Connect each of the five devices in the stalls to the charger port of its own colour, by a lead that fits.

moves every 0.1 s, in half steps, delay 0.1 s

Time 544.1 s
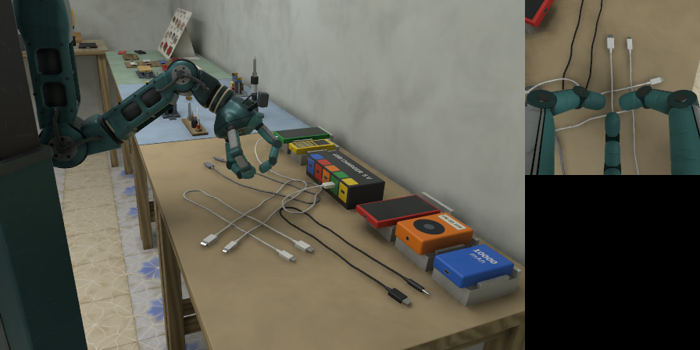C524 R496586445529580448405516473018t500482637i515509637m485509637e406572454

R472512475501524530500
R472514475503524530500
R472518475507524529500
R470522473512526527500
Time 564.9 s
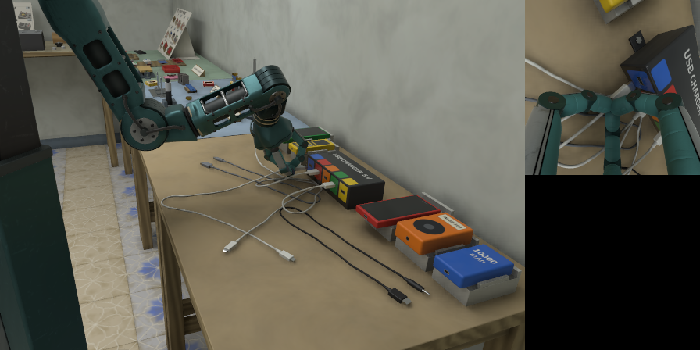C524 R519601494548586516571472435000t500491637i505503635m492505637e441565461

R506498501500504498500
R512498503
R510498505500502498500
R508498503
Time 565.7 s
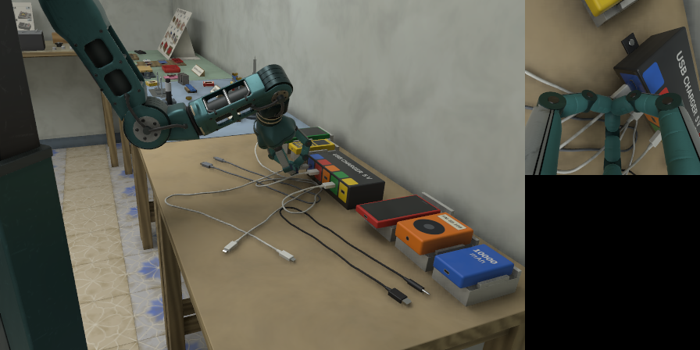C524 R521601495550586515569472434000t500491637i505503635m492505637e443564462

Rt500519483i479488478m525486474
Rt500521481i477487475m526485471
R506500503t500522480i476486473m527484469
hold
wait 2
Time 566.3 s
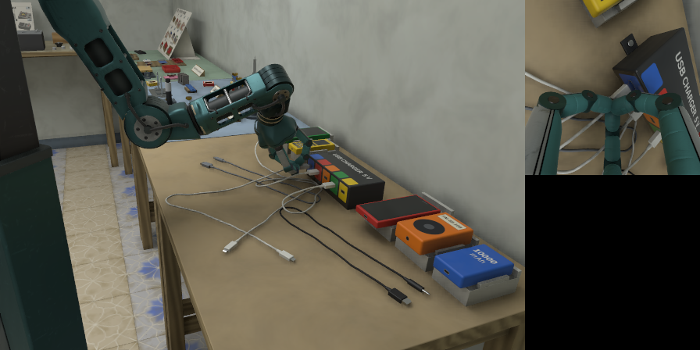C524 R522601495549586515569472434000t500491637i506503635m492505637e443564462

R510500505
R514500505
R516498505
R519498508
R523500508
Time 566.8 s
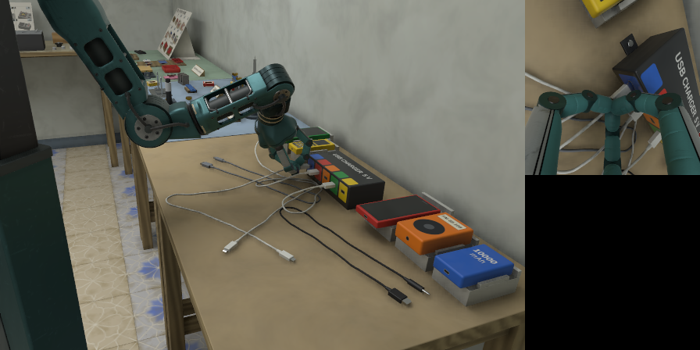C524 R522601495549586515569472434000t500491637i506503635m492505637e444564462

R525500508
R527498510
R529498511
R529498511
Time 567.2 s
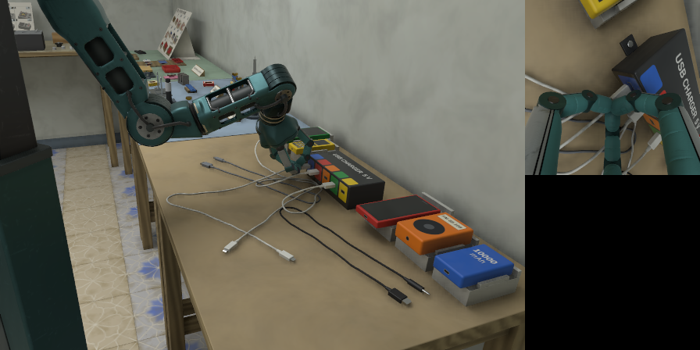C524 R522601495548586515570472434000t500491637i505503635m492505637e445563462

hold
hold
hold
R510498503i476486474
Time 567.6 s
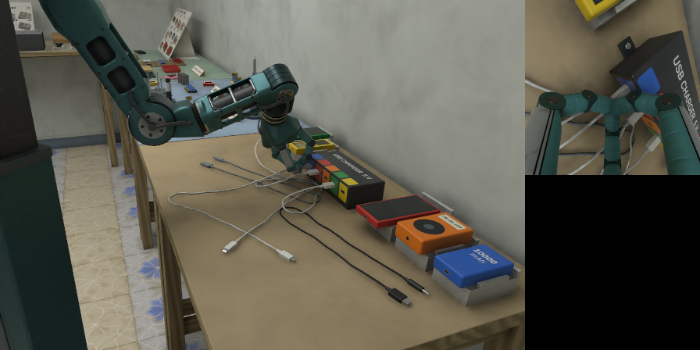C524 R523601495549586515570472434000t500491637i505503635m492505637e446563463

R500500500t500515486i483490482m521488478
R498502498502500496500t500502495i497498495m506496492
R496500498503500492500t500493499i508505501m495503498
R494498497505502484500t500491500i510506502m493504499
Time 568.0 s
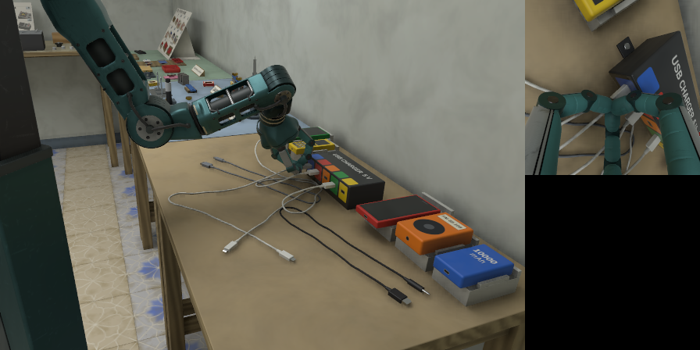C524 R523601495552584516568470433002t500490636i506504634m492505636e443564462

R488494497506500476500t500491501m492505501
R481488492506500474500t500496501
R473480490508500475500m495503501
R467472487508500477500t500501500m498501500
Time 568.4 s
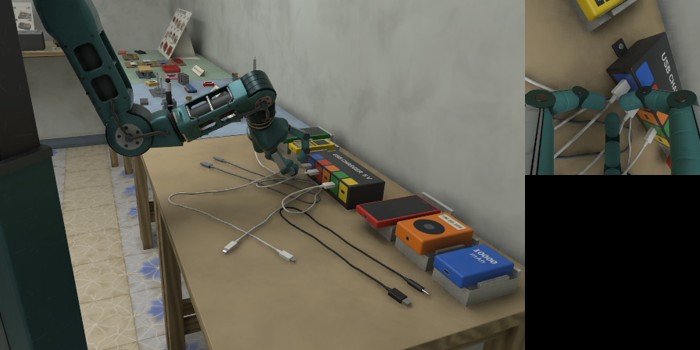C524 R521599494564574519563463432019t500482637i515509637m484509636e434568460

R459464488506498480500m501500500
R445456505505490484500m502499500
R429456526505482488500i499500500
R424464543505476492500
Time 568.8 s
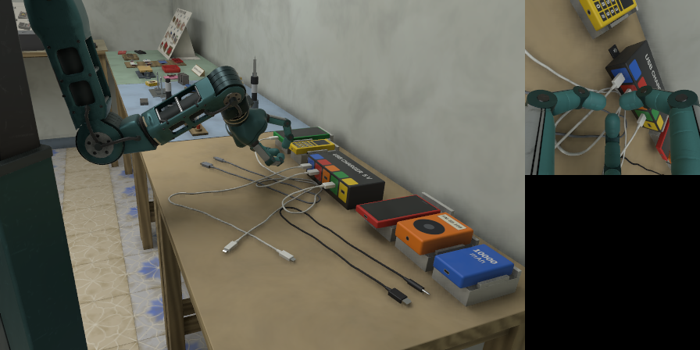C524 R508589495573563528562458434019t500483637i515509637m484509637e418572457

R425474555505474494500
R426482562505474494500
R428484564507476495500
R430486566506474497500
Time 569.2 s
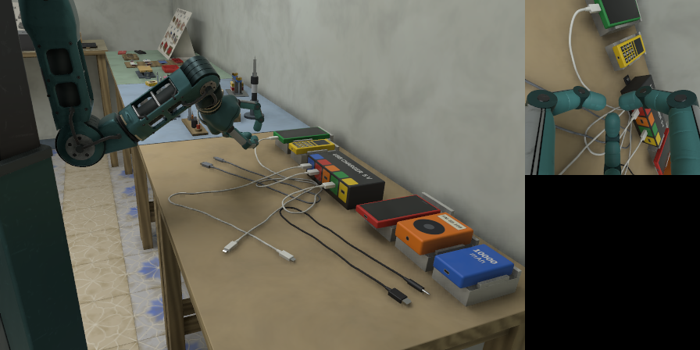C524 R494584507569559542570457444018t500483637i515509637m485509637e411572456

R432488568504474498500
R433490570504474500500
R435492572502474500500
R439492575502474502500
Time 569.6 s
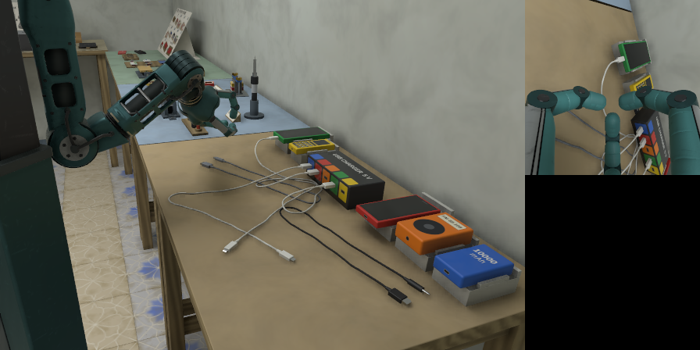C524 R478582522561557556579457457018t500483637i515509637m485509637e406572454

R443492575502474502500
R456494570502476502500
R468496561500480502500
R484498539500488502500
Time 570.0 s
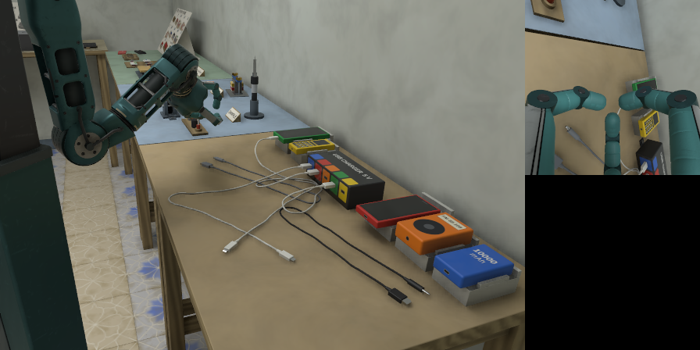C524 R466580540548557566587459472018t500483637i515509637m485509637e411572458

hold
hold
hold
hold
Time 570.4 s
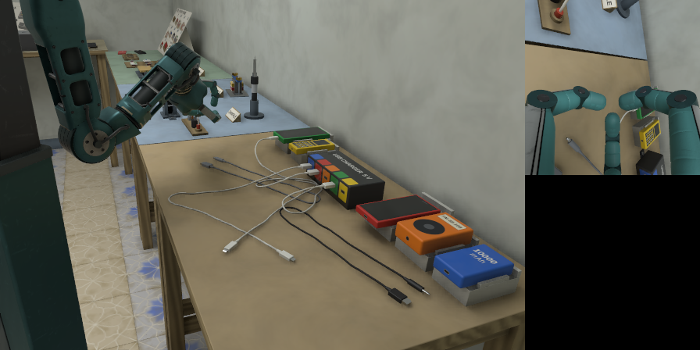C524 R466580541547557567587459474018t500483637i515509637m485509637e412572459

R500500500
B500500497
B499500491
B499500482
B499500474
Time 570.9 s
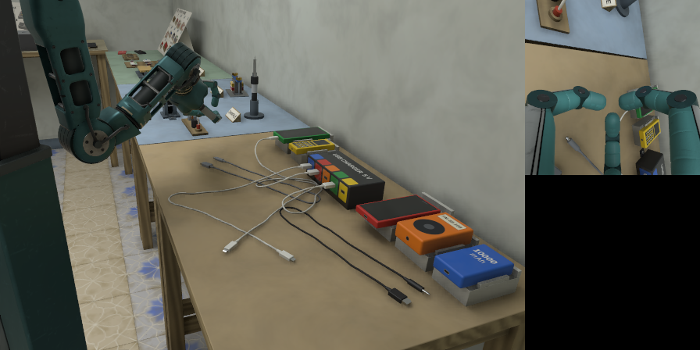C524 R467580541547557567587459473018t500483637i515509637m485509637e412572459

R502500498 B499500468
B498500462
B498500456
B498500450
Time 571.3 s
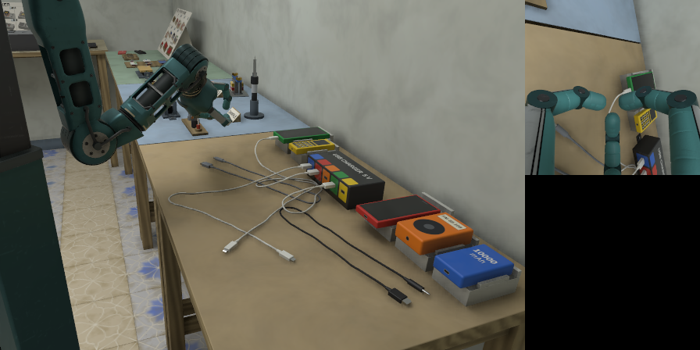C524 R476580533553557562584459465018t500483637i515509637m485509637e414572457

R500498498 B497500445
B497500439
B497500434
B497500429
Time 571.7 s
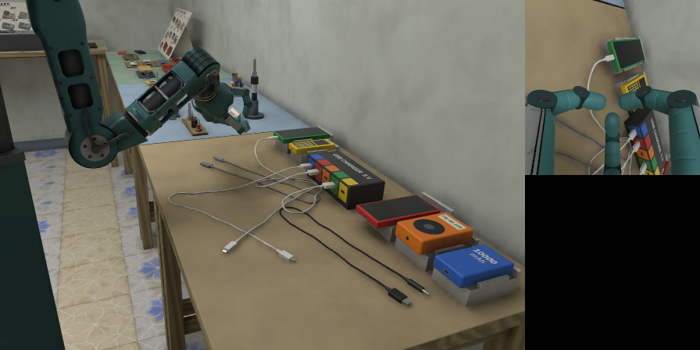C524 R492580516564557551576459450018t500483637i515509637m485509637e417572452

B496500426
B496500423
B496500420
B496500417
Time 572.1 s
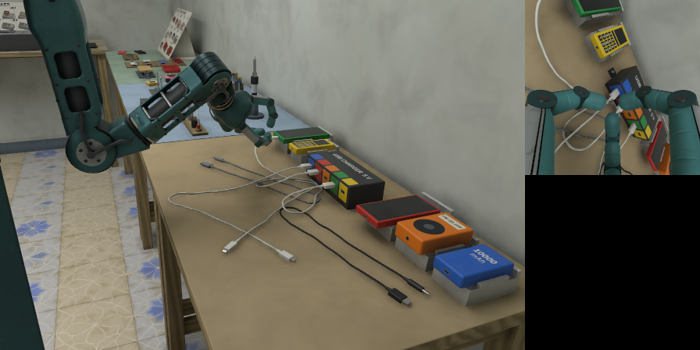C524 R507580491574557535563459434018t500483637i515509637m485509637e419572446

R502500499 B496500416
B496500416
R500500500 B496500415
B496500415
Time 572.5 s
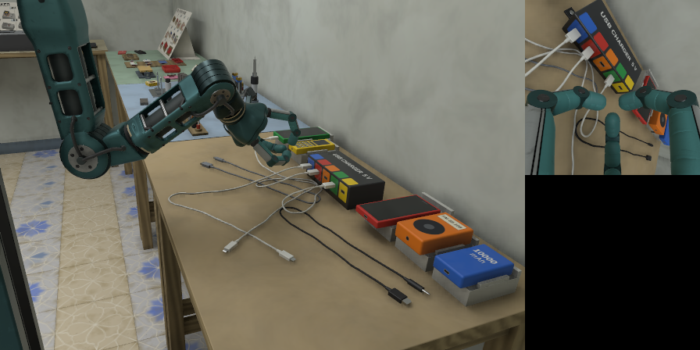C524 R517580461581557516545459420018t500483637i515509637m485509637e420572439

B496500416
B496500418
B496500420
B496500422
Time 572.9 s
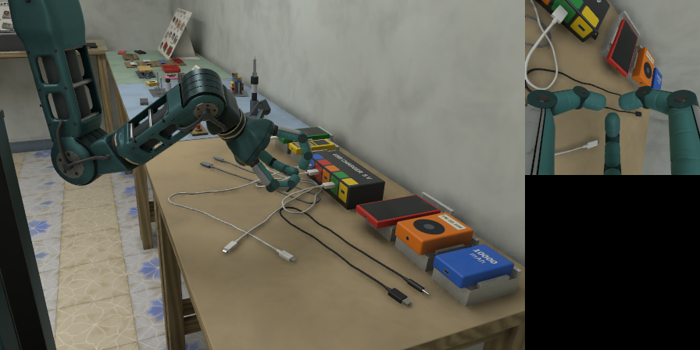C524 R518580433582557498526459413018t500483637i515509637m485509637e420572434

B496500426
B497500430
B497500434
B497500439
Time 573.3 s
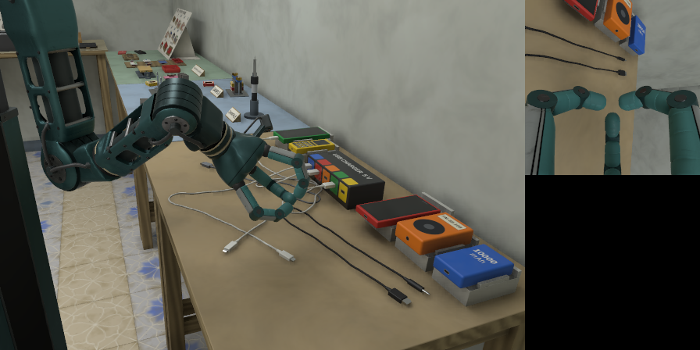C524 R514580405579557479506459409018t500483637i515509637m485509637e418572428

B497500445
R499500502 B497500451
B498500457
B498500463
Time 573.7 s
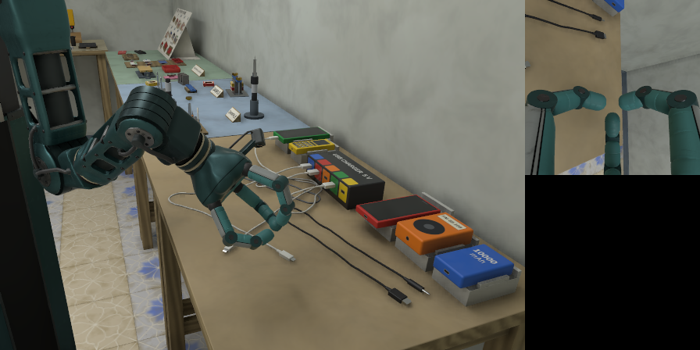C524 R505580384574557465489459409018t500483637i515509637m485509637e415572423

B498500470
R502500500 B499500477
B499500484
R502500502 B499500491
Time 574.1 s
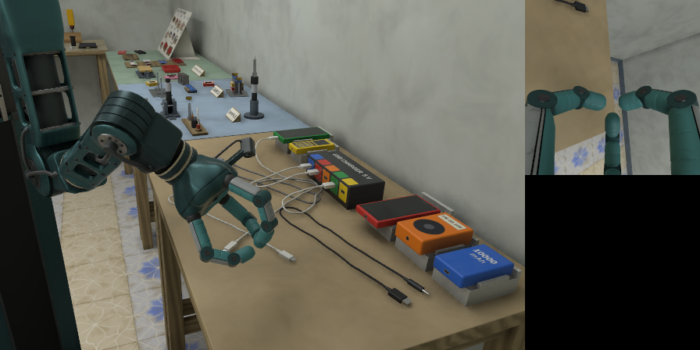C524 R501580375571557459481459411018t500483637i515509637m485509637e414572422

hold
hold
hold
B500500500 E504500
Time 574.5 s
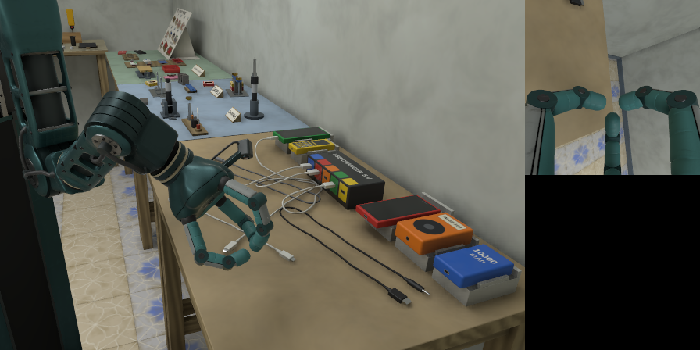C524 R500580374570557458480459411018t500483637i515509637m485509637e414572422

E519500
E544500
E574500
E603500
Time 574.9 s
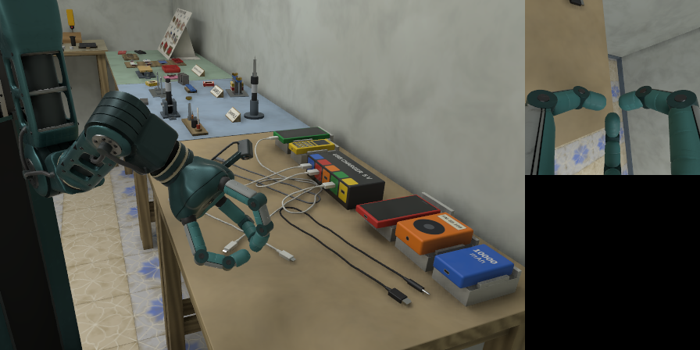C524 R500580374570557458480459411018t500483637i515509637m485509637e414572422

E629500
E648500
E661500
E665500
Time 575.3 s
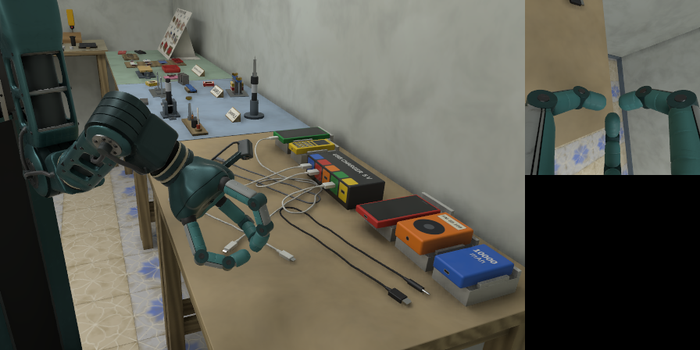C524 R500580374570557458480459411018t500483637i515509637m485509637e414572422

E663500
E652500
E635500
E610500
